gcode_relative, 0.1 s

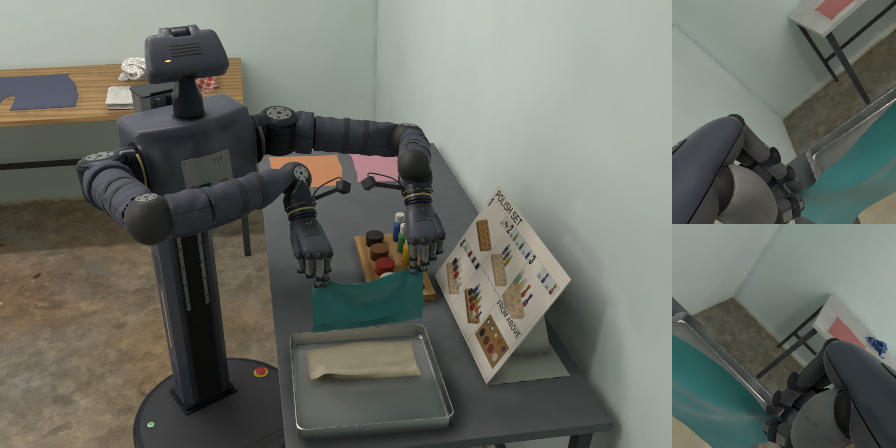R 528 38 253, 14 -6 -99, 95 -28 15, 0, tips 16 29 123, 21 43 123, 5 41 122, -10 43 56, -22 42 51. L 607 225 254, 13 -6 -99, -85 50 -15, 0, tips 16 -29 123, 21 -43 123, 5 -39 121, -10 -43 56, -22 -42 51. Base. Camera 1492 -609 1070, -70 50 -50, 58 81 -1

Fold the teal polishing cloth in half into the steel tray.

T1 G91 G1 X9.2 Y-7.0 Z-3.8 A-0.3 B-0.3 C-1.2 S0.0
T2 G91 G1 X10.4 Y-7.3 Z-3.4 A-0.1 B-0.4 C-1.1 S0.0
